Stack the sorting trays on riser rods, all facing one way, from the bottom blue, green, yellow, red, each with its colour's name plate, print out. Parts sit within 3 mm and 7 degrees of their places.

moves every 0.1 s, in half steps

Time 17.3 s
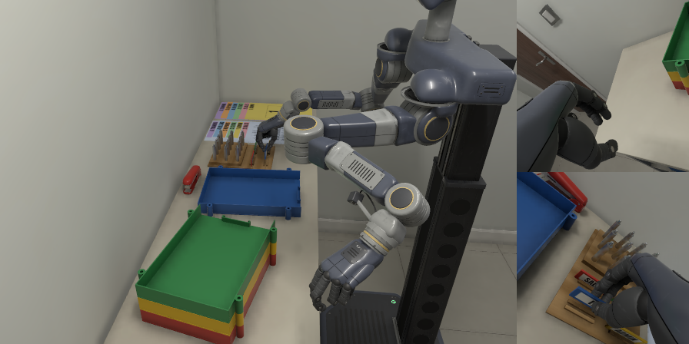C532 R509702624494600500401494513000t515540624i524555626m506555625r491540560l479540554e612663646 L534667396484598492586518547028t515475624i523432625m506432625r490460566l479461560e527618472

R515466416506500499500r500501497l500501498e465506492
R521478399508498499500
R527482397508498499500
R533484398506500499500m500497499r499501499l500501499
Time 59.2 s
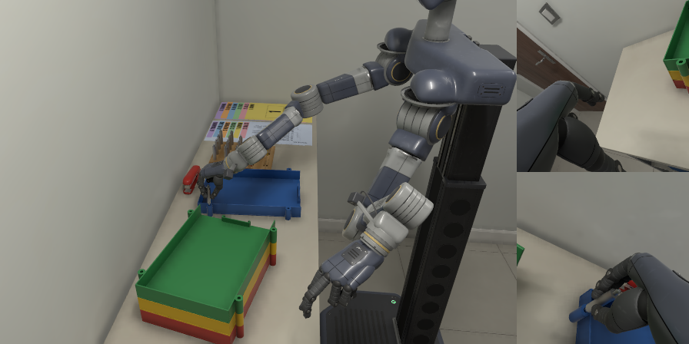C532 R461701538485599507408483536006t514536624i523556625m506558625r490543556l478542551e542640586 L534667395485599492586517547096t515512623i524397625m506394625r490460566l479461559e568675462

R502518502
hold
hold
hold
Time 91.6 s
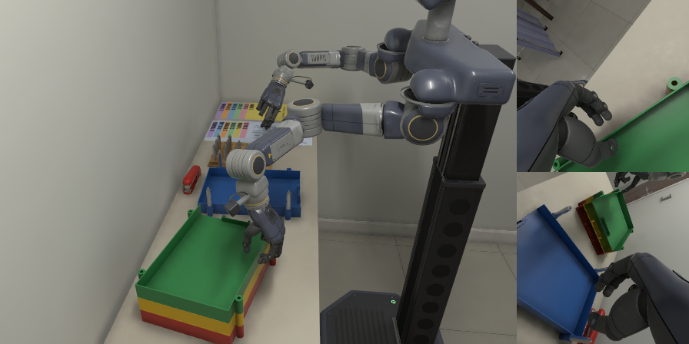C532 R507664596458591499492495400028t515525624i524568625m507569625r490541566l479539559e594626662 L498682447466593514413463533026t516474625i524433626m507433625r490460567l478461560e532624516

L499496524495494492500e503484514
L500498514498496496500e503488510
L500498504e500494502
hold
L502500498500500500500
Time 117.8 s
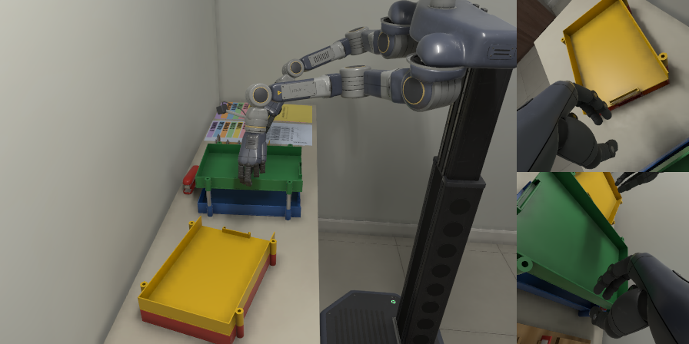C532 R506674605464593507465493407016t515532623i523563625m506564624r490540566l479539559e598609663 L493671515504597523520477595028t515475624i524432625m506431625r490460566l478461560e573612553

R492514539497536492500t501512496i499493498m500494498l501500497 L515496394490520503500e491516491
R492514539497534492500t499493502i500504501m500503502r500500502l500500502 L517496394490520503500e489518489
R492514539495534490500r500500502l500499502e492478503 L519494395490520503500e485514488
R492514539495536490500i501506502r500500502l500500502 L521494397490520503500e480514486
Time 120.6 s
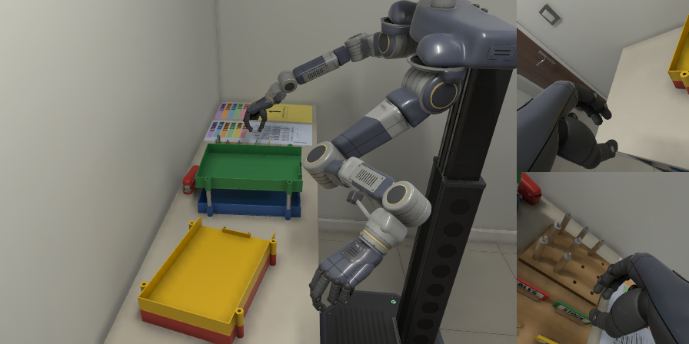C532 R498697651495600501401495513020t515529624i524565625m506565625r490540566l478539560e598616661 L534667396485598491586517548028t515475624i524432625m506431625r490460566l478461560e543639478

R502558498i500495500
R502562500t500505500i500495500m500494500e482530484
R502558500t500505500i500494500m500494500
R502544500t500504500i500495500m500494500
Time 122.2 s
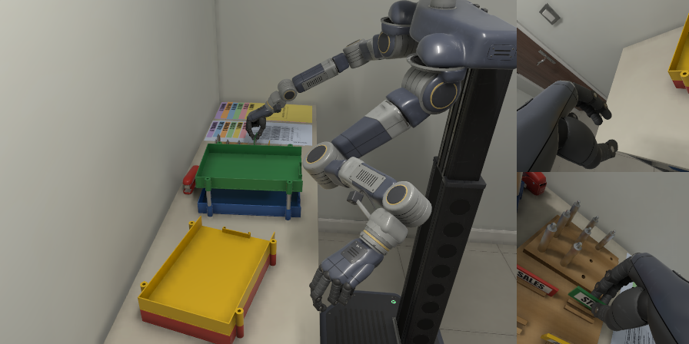C532 R498702649495600501401495513000t515539624i524553626m507553625r490540559l479539554e597619659 L534667396485598491586517548028t515475624i524432625m506431625r490460566l478461560e543639478

R511430432
R513434416504500500500r500501498l500501499
R515436414506500499500e494498501
R517436414
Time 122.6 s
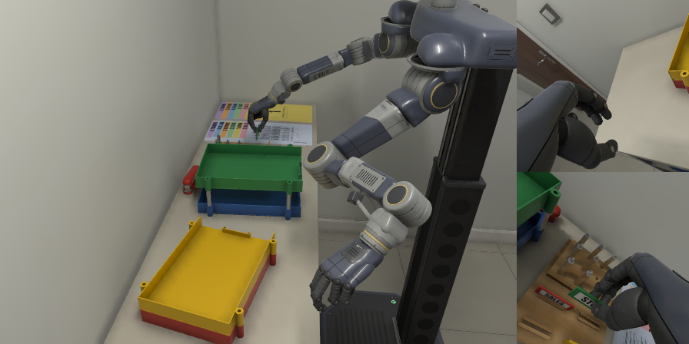C532 R501687633495600504401494512000t515539624i524553625m507553625r491540557l479540552e599618660 L534667396485598491586517548028t515475624i524432625m506431625r490460566l478461560e543639478

R521438415504500498500r499501499l500501499
R525444415504500498500
R531454410504498500500e465498492
R538470405504498500500r500502499l500501500e458506484
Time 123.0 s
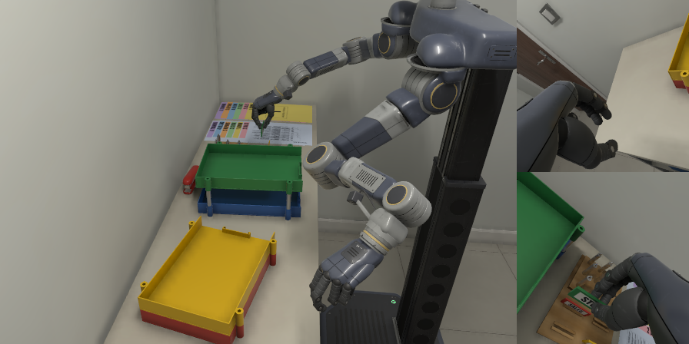C532 R505676617495600507401495512000t515539624i524553625m507553625r490541557l478541551e595618659 L534667396485598491586517548028t515475624i524432625m506431625r490460566l478461560e543640478

R542486403506500497500e453520479
R546496405506500497500e449526471
R550500406e448528467
R556500407504500500500e446530462
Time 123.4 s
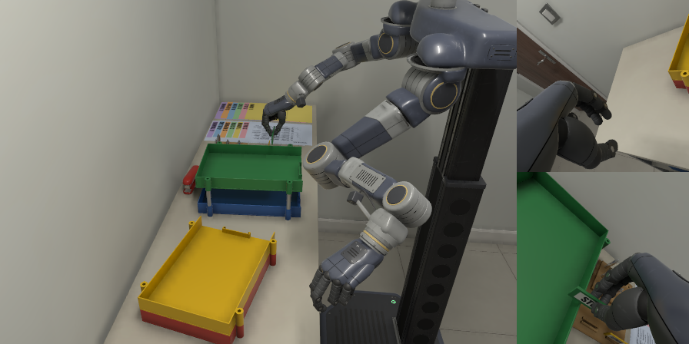C532 R515673593496599511401495511000t515539624i524553625m507553625r490543556l478542551e584623653 L534667396485598491586517548028t515475624i524432625m506431625r490460566l478461560e543640478

R561500411506500499500e443534452
R563500415e444534446
R568502418504498500500e445534436
R566510424506498499500e450538431
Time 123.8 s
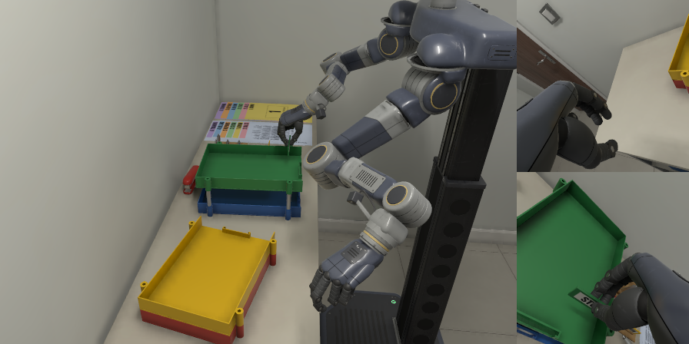C532 R529673575496599514401494511000t515539624i524553625m507553625r490543556l478542551e572630642 L534667396485598491586517548028t515475624i524432625m506431625r490460566l478461560e543639478

R559520433e462538432
R540532459502500498500e483528456
R519538486e498514484
R506524499e504504498
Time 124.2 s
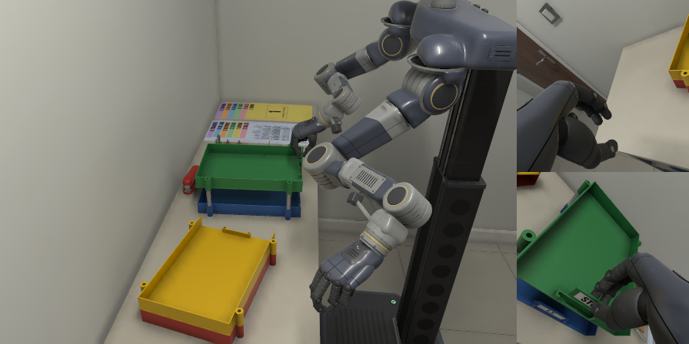C532 R537679565497599516401495510000t515539624i524553625m507553625r490543556l478542551e567636632 L534667395485599491586517548028t515475624i524432625m506431625r490460566l478461560e543640478

R502508502
hold
hold
hold
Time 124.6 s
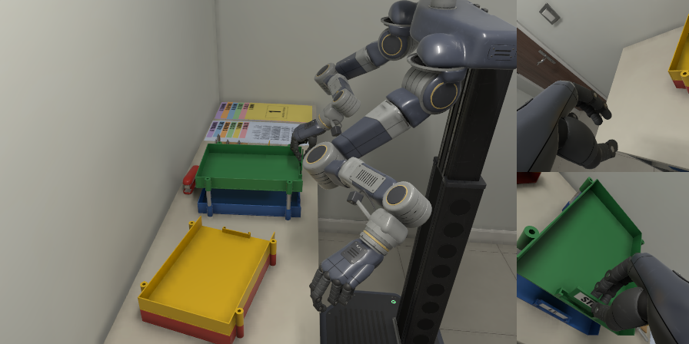C532 R537680565497599516401495510000t515539624i524553625m507553625r490543556l478542551e568636632 L534667396485598491586517548028t515475624i524432625m506431625r490460566l478461560e543639478

hold
hold
R502500504
hold
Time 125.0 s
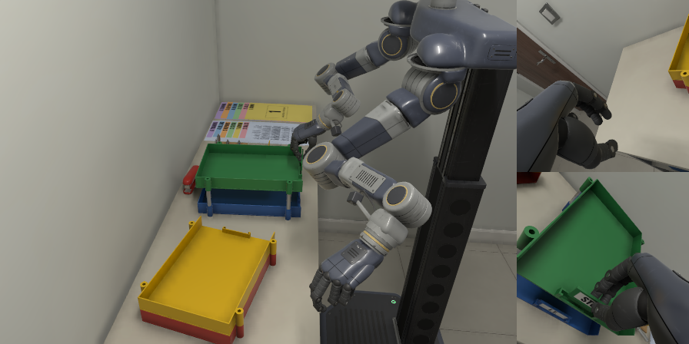C532 R537680565497599516401495510000t515539624i524553625m507553625r490543556l478542551e568636632 L534667395485599491586517548028t515475624i524432625m506431625r490460566l478461560e543639478

hold
hold
R502504502502498502500
R502510502502496502500
R502512502
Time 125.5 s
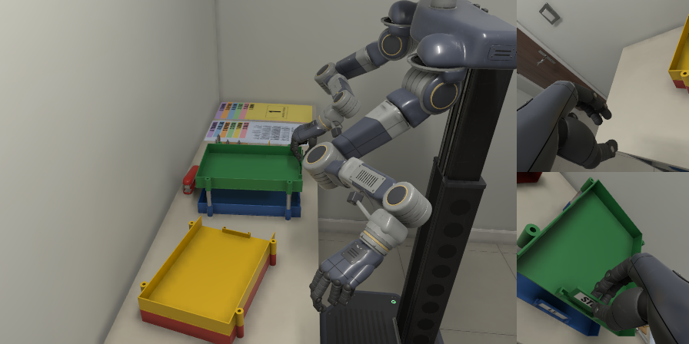C532 R537681565496598517401495509000t515539624i524553625m507553625r490543556l478542551e568636633 L534667395485599491586517548028t515475624i524432625m506431625r490460566l478461560e543639478

R502512502500498500500
R500508500
R498506500
hold
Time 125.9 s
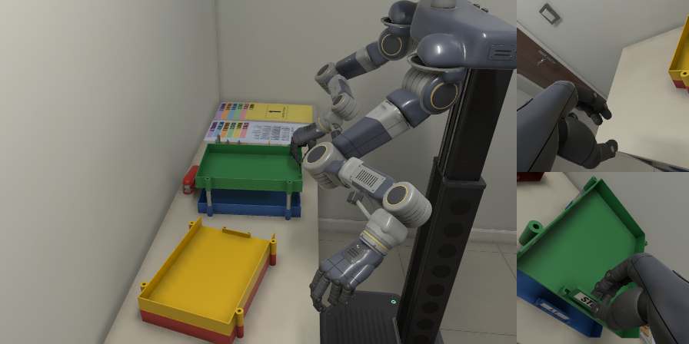C532 R537684565496598517400495508000t515539624i524553625m507553625r490543556l478542551e568636633 L534667396485599491586517548028t515475624i524432625m506431625r490460566l478461560e543639478

R498500500
R498500498
R500500496
R499498494500498502500
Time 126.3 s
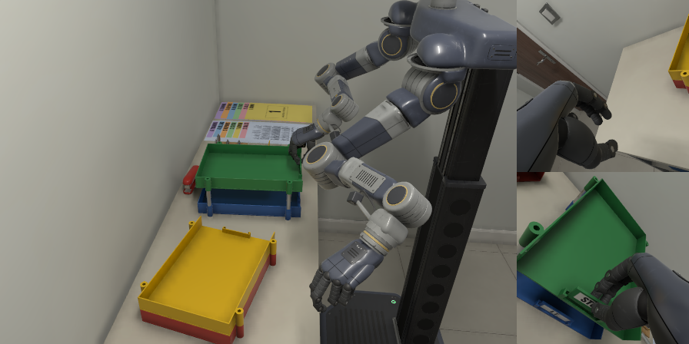C532 R536684564496598517400495508000t515539624i524553625m507553625r490543556l478542551e568637632 L534667395485599491586517548028t515475624i524432625m506431625r490460566l478461560e543639478

R499498494498496502500
R500500498492494501500
R500504504486494501500
R501504508484496502500
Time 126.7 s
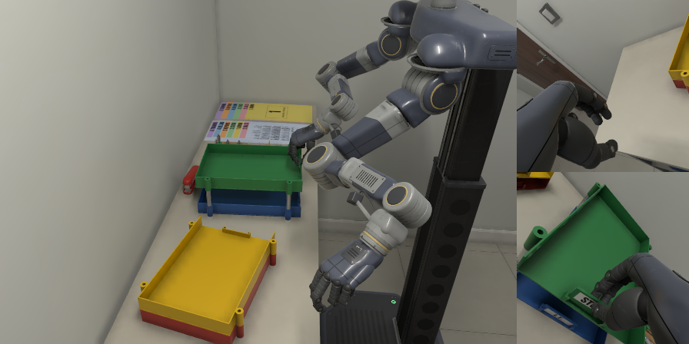C532 R535684563495599512400494504000t515539624i524553626m507553625r490543556l478542551e570635635 L534667395485599491586517548028t515475624i524432625m506431625r490460566l478461560e543639478

R501504508484498502500
R503504506486498501500
R503506506490500501500
R502508504
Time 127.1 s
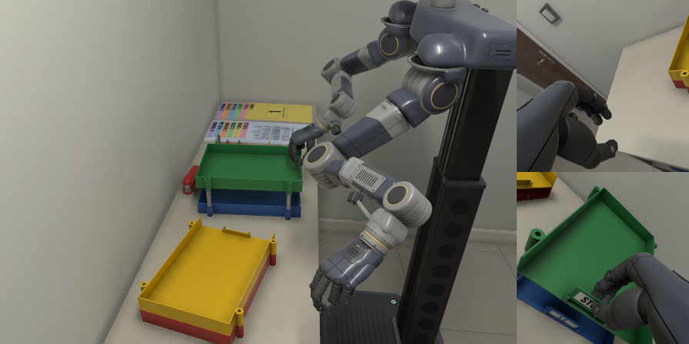C532 R535686564494600502400493504000t515539624i524553626m507553625r490543556l478542551e575634641 L534667396485598491586517548028t515475624i524432625m506431625r490460566l478461560e543639478

R504512502
R506510501500502500500
R506508503
R504506504500502500500
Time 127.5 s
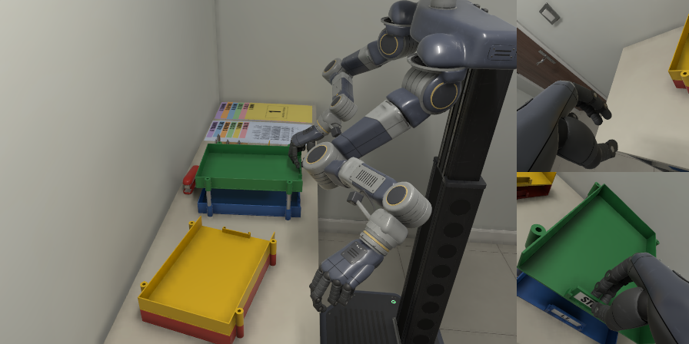C532 R536688565494600501400494505000t515539624i524553626m507553625r490543556l478542551e576635641 L534667395485599491586517548028t515475624i524432625m506431625r490460566l478461560e543639478

R504502502
hold
hold
Rt501508498i499496499m499495498
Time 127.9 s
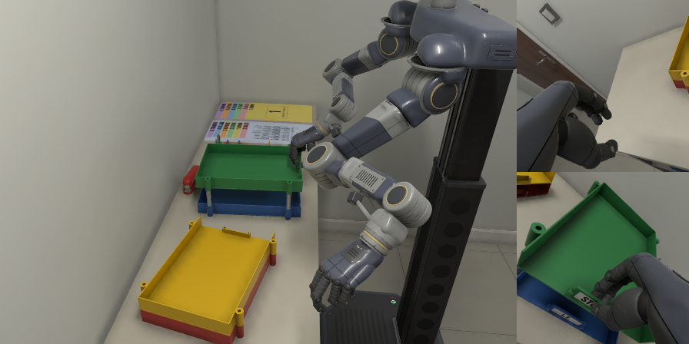C532 R536688565494600501400494505000t515539624i524553626m507553625r490543556l478542551e576635641 L534667395485599491586517548028t515475624i524432625m506431625r490460566l478461560e543639478

Rt500503499i500499499m500498499
R502498502t500499500i500501500m500501500
Rt500498500i500502500m500502500
Rt500497500i500503500m500503500
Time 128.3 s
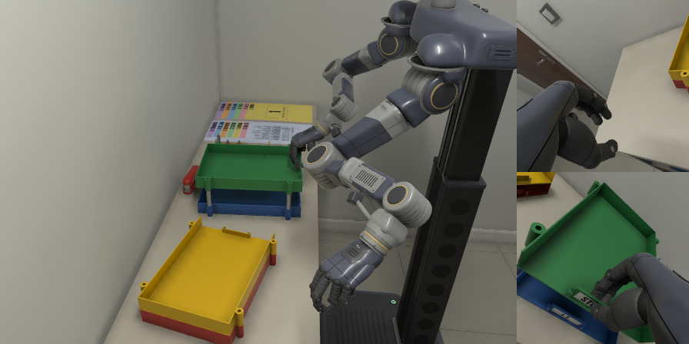C532 R536688565494600501400494505003t515537624i524555626m507554626r490543556l478542551e576635641 L534667396485599491586517548028t515475624i524432625m506431625r490460566l478461560e543639478

Rt500496500i500504500m500504500
Rt500490500i500511500m500511500r500498504l501498502
Rt500493500r500499504l500499503
Rr500498507l501498506
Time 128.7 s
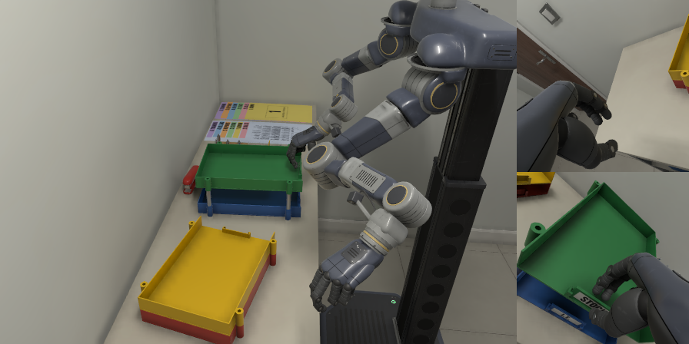C532 R536688565494600501400494505020t515529624i524564626m507564626r490541559l478540553e576635641 L534667396485599491586517548028t515475624i524432625m506431625r490460566l478461560e543639478

hold
Rt500499500i499500500r500500504l500500503
Rr500500502l500500502
Rr500500502l500500502
hold
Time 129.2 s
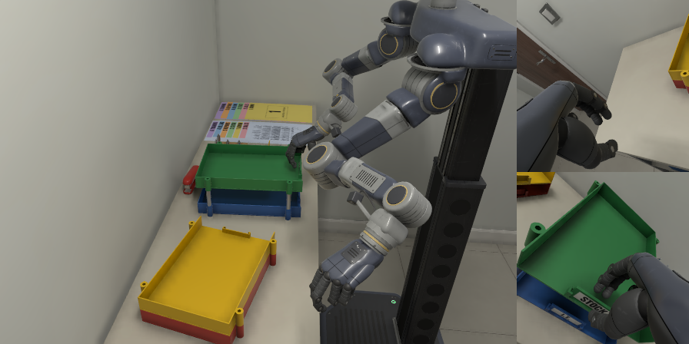C532 R536688565494600501400494505023t515527624i523566626m507566626r490540565l478539559e576635641 L534667396485599491586517548028t515475624i524432625m506431625r490460566l478461560e543639478

R502496502r500500501
R502478502e492490503
R498462504
R484460520500504500500
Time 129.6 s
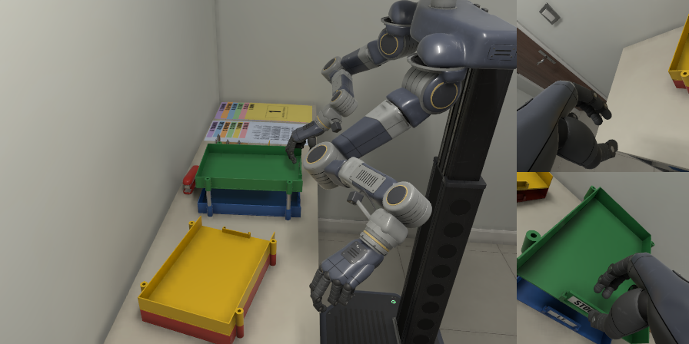C532 R536683566494600501400494506023t515527624i523566626m507566626r490540566l478539559e575633642 L534667395485598491586517548028t515475624i524432625m506431625r490460566l478461560e543639478

R466464538500510502500
R446478558500516504500
R433492572501520506500e519478528
R430500580501522506500e519476528
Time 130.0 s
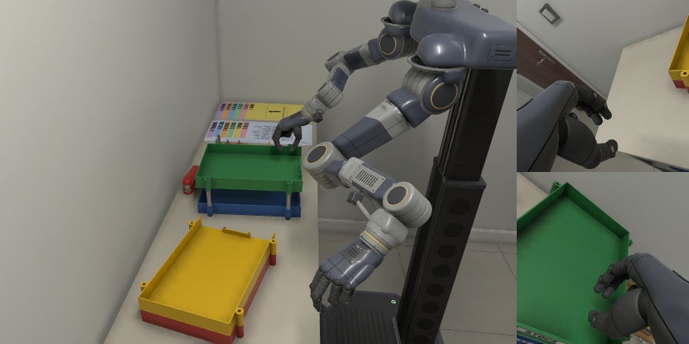C532 R525679577491600502402491516023t515527624i523566626m507566626r490540566l478539559e578629647 L534667396485599491586517548028t515475624i524432625m506431625r490460566l478461560e543639478

R430500582501522506500
R432498582501522506500
R435498583501522506500
R437500583503520506500e505486512
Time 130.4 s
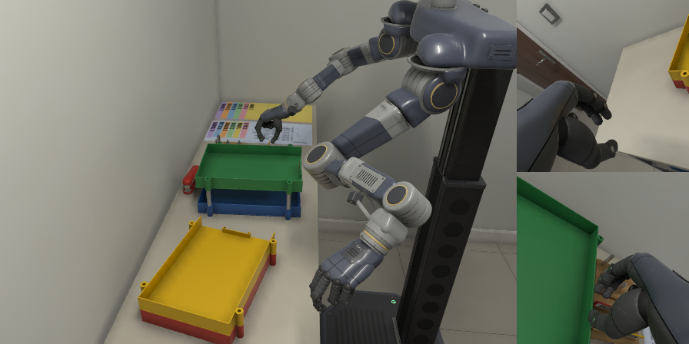C532 R507679597488599505407487534023t515527624i523566626m507566626r490540566l478539559e583626651 L534667396485598491586517548028t515475624i524432625m506431625r490460566l478461560e543639478

R439502583503520506500e499486508
R439510583501522506500e498494502
R443522585501522506500e496502496
R447530584503520506500
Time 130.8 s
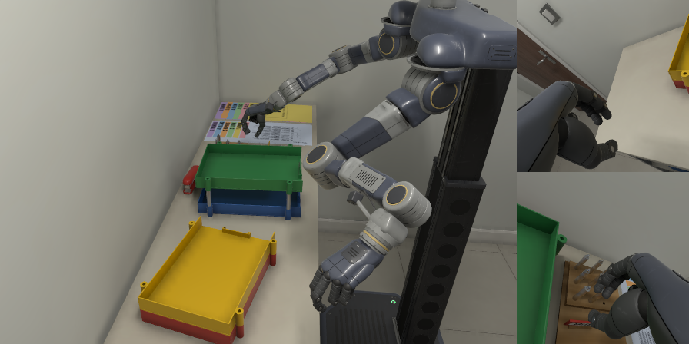C532 R495682613486599508413484547023t515527624i523566626m507566626r490540566l478539559e582624652 L534667396485598491586517548028t515475624i524432625m506431625r490460566l478461560e543639478

R448534582505520506500
R450538582503522506500
R456538575502520504500e478510482
R469538552502514504500e480506484
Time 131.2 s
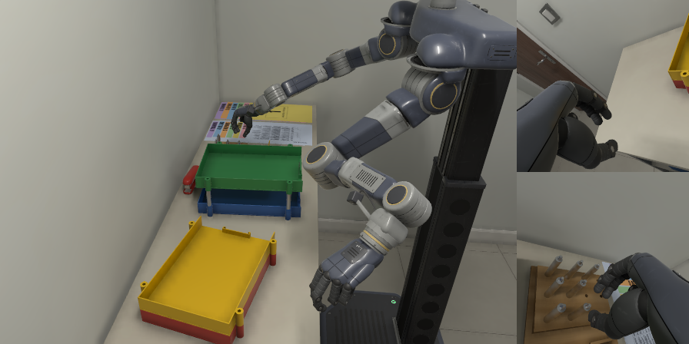C532 R483691633485598512423480560023t515527624i523566626m507566626r490540566l478539559e580627649 L534667396485598491586517548028t515475624i524432625m506431625r490460566l478461560e543640478

R487536526
R499524508
hold
hold
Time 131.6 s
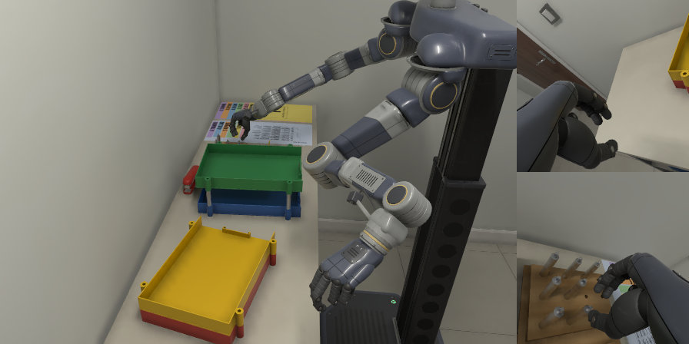C532 R482695635484598513424479561023t515527624i523566626m507566626r490540566l478539559e578628647 L534667396485598491586517548028t515475624i524432625m506431625r490460566l478461560e543639478

hold
hold
hold
R502516498500502500500
R502536496t500504500i500495500m500495500
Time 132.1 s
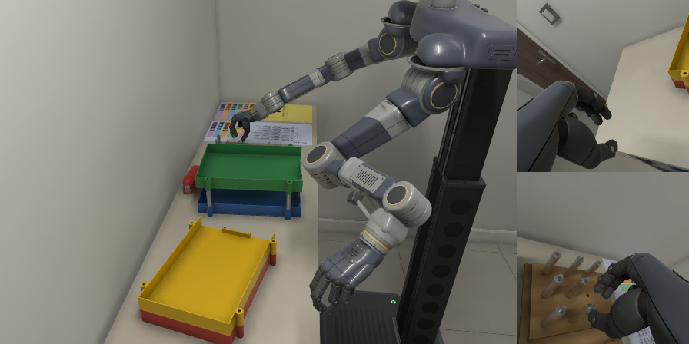C532 R482698634484598513424480562023t515527624i523566626m507566626r490540566l478539559e578629647 L534667396485598491586517548028t515475624i524432625m506431625r490460566l478461560e543639478

R502548498t500505500i500494500m500494500
R502550500i500494500m500494500
R502544500t500504500i500494500m500494500e492514485
R502534500t500504500i500494500m500494500e491508489
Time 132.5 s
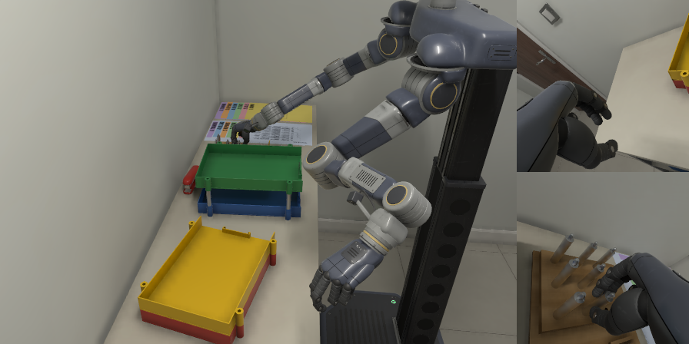C532 R482708634484598513424479562010t515533624i523558626m507558626r490540566l478539559e577634643 L534667396485599491586517548028t515475624i524432625m506431625r490460566l478461560e543640478

R502518502t500504500i500494499m500494499
Rt500499500i500493499m500499499
Rt500504498i500498499m499497498
Rt500510497i499497499m499495498r500500498l500500498
